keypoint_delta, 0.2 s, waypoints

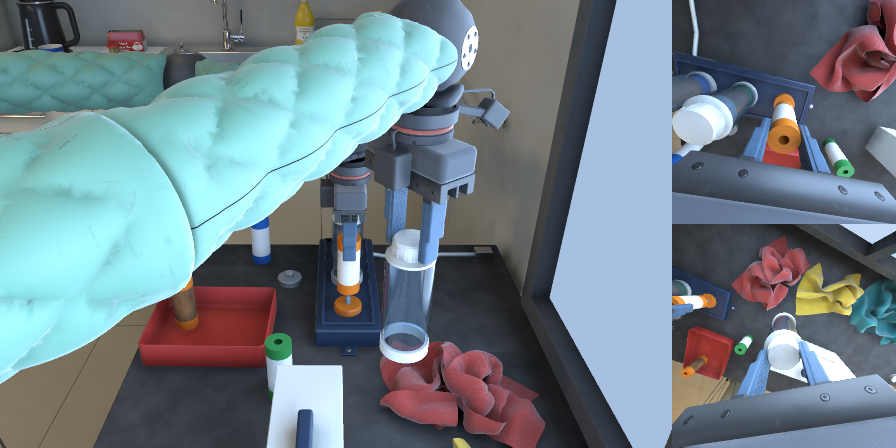R 82 313 529, 0 100 0, 60 0 -80, 41. L 22 475 788, 0 100 0, 0 0 -100, 37. Camera 1416, 0 48 88, 100 0 0

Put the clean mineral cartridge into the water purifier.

R500500500506500492495500508 L499510501500499504500500492
